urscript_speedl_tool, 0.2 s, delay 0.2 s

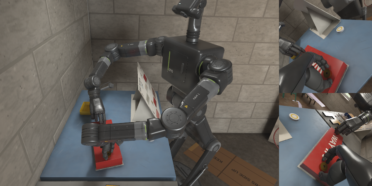R -196 686 899, 0 100 0, 37 0 -93, 31, tips 15 24 124, 24 70 125, 6 70 125, -10 40 66, -21 39 60. L -125 685 660, 0 100 0, -23 0 -97, 30, tips 15 -24 124, 24 -69 125, 6 -69 125, -10 -40 66, -21 -39 59. Base. Camera 750, 1 49 87, 100 -3 0

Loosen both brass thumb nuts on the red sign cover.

speedl(in_tool([-0.001, -0.003, 0.000, 0.04, 0.00, -0.06]), a=5) # right
rq_move(196) # right
set_thumb([0.000, 0.010, 0.000]) # right
set_index([0.000, -0.010, 0.000]) # right
set_middle([0.000, -0.013, 0.000]) # right
set_ring([0.000, 0.000, 0.000]) # right
set_little([0.000, 0.000, 0.000]) # right
speedl(in_tool([0.001, 0.003, 0.005, 0.01, 0.01, -0.06]), a=5) # left
rq_move(198) # left
set_thumb([0.000, -0.010, 0.000]) # left
set_index([0.000, 0.010, 0.000]) # left
set_middle([0.000, 0.010, 0.000]) # left
set_ring([0.000, 0.000, 0.000]) # left
set_little([0.000, 0.000, 0.000]) # left
set_base([0.000, 0.000, 0.00])
